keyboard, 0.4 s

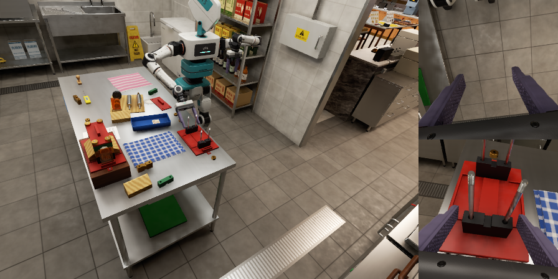R -29 932 1285, 43 61 -67, -84 0 -54, 100. L 258 739 1809, 0 100 0, 84 0 55, 80. Base. Camera 1005, 6 63 77, 99 -10 0

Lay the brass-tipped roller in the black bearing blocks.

R> a4 r89 w2 x39
